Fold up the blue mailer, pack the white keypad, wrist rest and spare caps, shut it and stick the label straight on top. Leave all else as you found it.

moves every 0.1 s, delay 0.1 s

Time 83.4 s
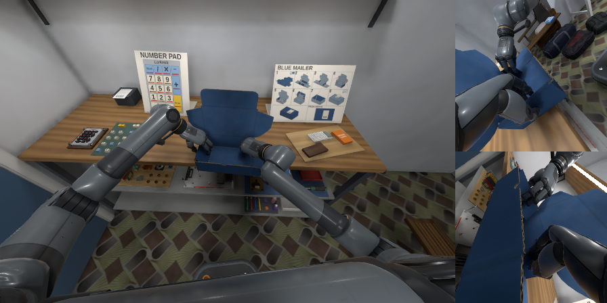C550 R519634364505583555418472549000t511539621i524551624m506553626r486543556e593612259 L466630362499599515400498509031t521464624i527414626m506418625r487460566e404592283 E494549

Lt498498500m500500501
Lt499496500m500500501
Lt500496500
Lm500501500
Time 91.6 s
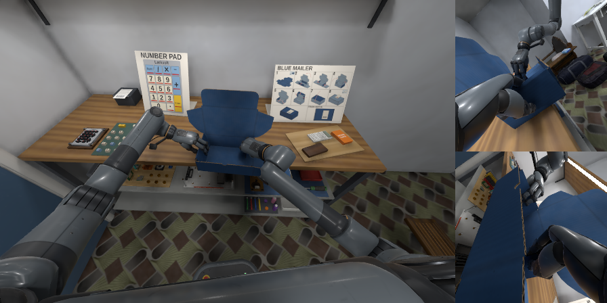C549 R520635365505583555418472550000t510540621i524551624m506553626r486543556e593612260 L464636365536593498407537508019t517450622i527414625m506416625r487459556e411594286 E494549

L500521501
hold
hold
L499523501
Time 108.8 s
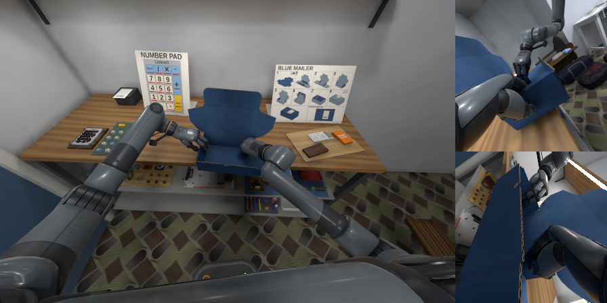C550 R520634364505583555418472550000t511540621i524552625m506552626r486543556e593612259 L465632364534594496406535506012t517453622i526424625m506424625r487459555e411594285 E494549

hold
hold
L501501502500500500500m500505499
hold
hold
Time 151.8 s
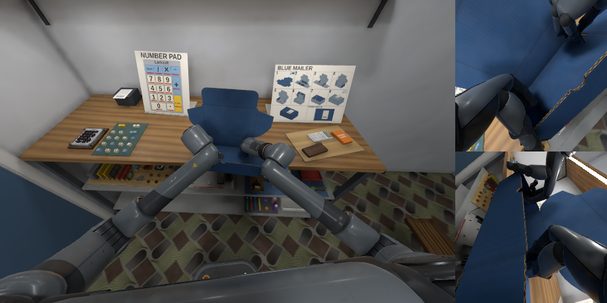C549 R520635364505586551418474551000t511538622i524550625m506552626r486543556e593611261 L472632358476597502478497403069t507527614i525442623m506440623r487457570e420612271 E494549

L499506501498500502500
L499504501499500501500t500499501
L499503501t500498501
L499502501499500500500
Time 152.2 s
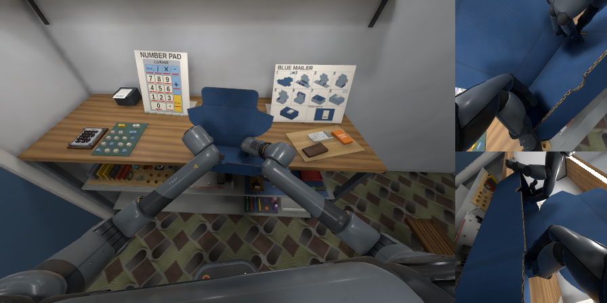C550 R520635364504586550418475551000t511538622i524550625m506552626r486543556e594611261 L472632358475597503478497403070t507528613i525442623m506440623r487457570e420611270 E494549

Lt500501500
Lt499500500
L499503501
Lt500503498
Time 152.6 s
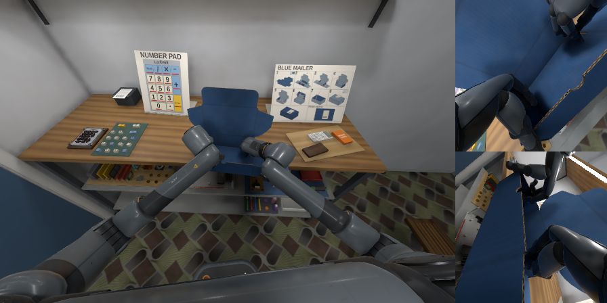C550 R520635364504586550418475551000t511538622i524550625m506552626r486543556e594611261 L472632358474597502478497403069t507527614i525442623m506440623r487457570e420611271 E494549

hold
L499502501
L498501500
Lt500501499
L499501500
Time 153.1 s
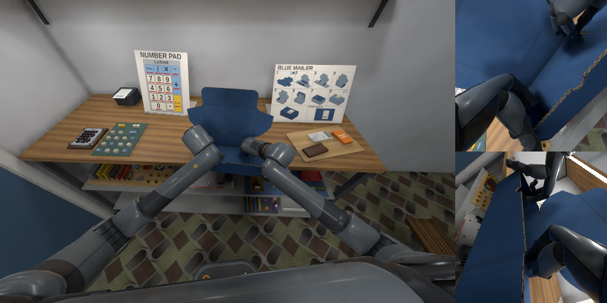C550 R520635364504586550418475551000t511538622i524550625m506552626r486543556e594610261 L472631357474597502478496403070t507528613i525442623m506440623r487457570e420611270 E494549

Lt500501500m500501500
R500500501
Lm500502499
Rt507527487i499487494
Lt499506496
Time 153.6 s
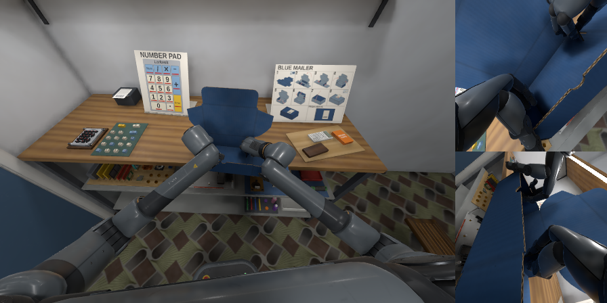C550 R520635364505586550418475551000t511538622i524550625m506552626r486543556e594610261 L472631357474597502478496403066t507523616i525442623m506440624r487457569e420611270 E494549

hold
Lt499505496m500501500
Lt500501499
L499500500
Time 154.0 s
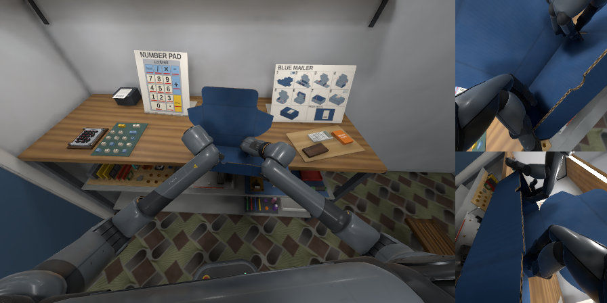C550 R520635364505586550418475551000t511539622i524550625m506552626r486543556e594610261 L472631357474597502478496403072t506530612i525442623m506440623r487457569e420611270 E494549

L499500499t500499501
Lt500499501m500500499
Lm500500499
R500500500 L500500500m500501500
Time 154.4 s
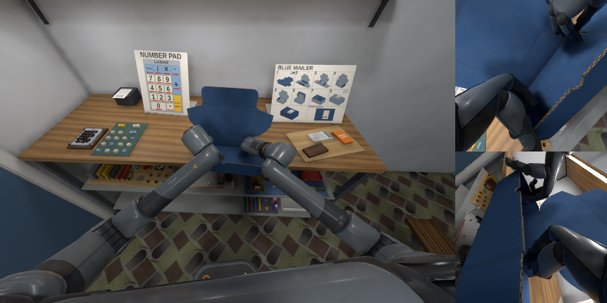C550 R520635364504586550418475551000t511539622i524550625m506552626r486543556e594610261 L472631357475597502478496403071t507529613i525442623m506440623r487457569e420611270 E494549

Lm500501500
L499500499
L498501498
L498502498499500501500
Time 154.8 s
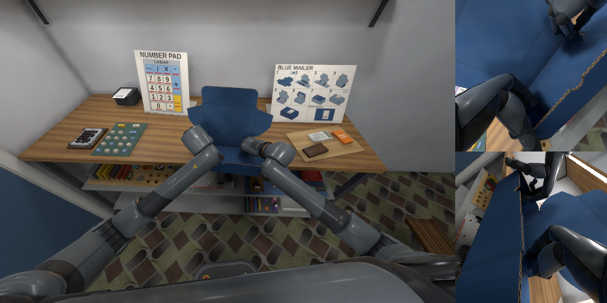C550 R520635364504586550418475551000t511539622i524550625m506552626r486543556e594610261 L471631356475597502478496403071t507528613i525442623m506440623r487457569e420611270 E494549

L498504498
L499506498498500500500
L498508498
L498510498497500499500
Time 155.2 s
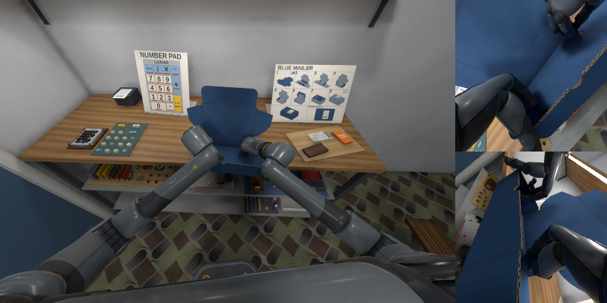C550 R520635364504586550418475551000t511539622i524550624m506553626r486543556e594610261 L471632356474596501477495403071t507529613i525442623m506440623r487457570e420612270 E494549

L498513498
L498515498496499500500
L498518498t500499501
L498521498495500499500
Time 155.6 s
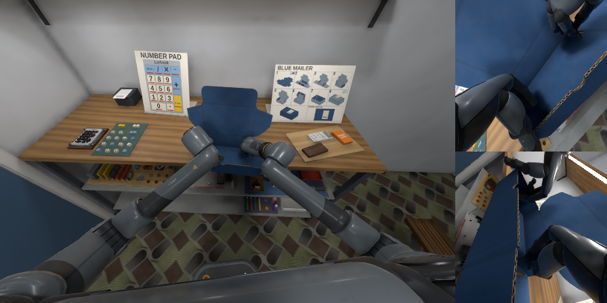C550 R520635364504586550418475551000t511539622i524550624m506553626r486543556e594610262 L471632357473596501478495403071t506529613i525442623m506440623r487456570e420612270 E494549

L497523498
L497525498t500504498
L497525498493499499500
hold
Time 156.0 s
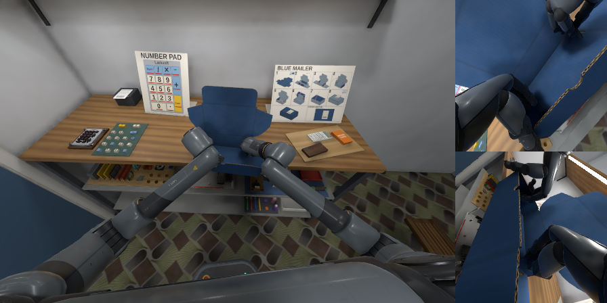C549 R520635365504586550418474551000t511539622i524550624m506553626r486543556e593610262 L471632357473596503477497403066t506524616i525442623m506441623r487456570e419612271 E494549

L497525498
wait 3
R499502502500500500500i499489495
R499503502501500500500 L497525498492500499500
R498504502
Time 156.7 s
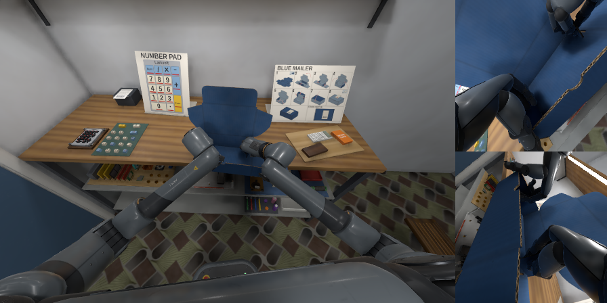C549 R520635365504586551418474551000t511539622i524550624m506553626r486543556e593610262 L471632357473596503478497403066t506524615i525442623m506441623r487456570e420612271 E494549

R498504502501500499500 L497526498492500500500
Lt500506496
R499503502 L496526498492500500500
Lt500505496
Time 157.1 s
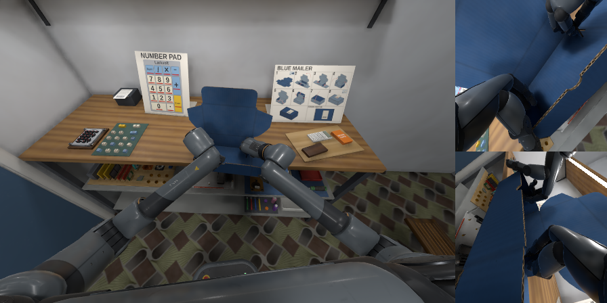C549 R519635364505585552418474550000t511539622i524550624m506553626r486543556e593611261 L471632357471596503478497403070t506528613i525442623m506441623r487456570e420612271 E494549

hold
L494524499492499499500t501499501
Rm500480488
R500503502 Lt502497503
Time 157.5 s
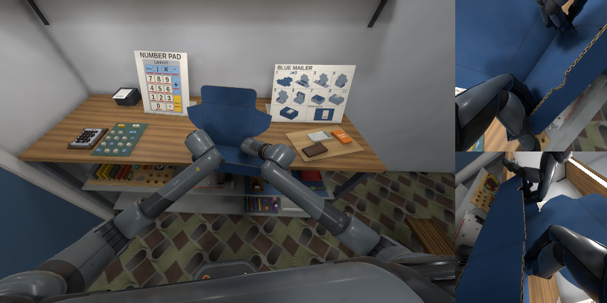C550 R519635364505585552417474550000t511539621i524550624m506553626r486543556e593611260 L471636356470596499477492403073t505531611i525442623m506441623r487457569e420612270 E494549

R499503502 Lt502497503
Lt502497502
R500503502 Lt502499501
R500503502
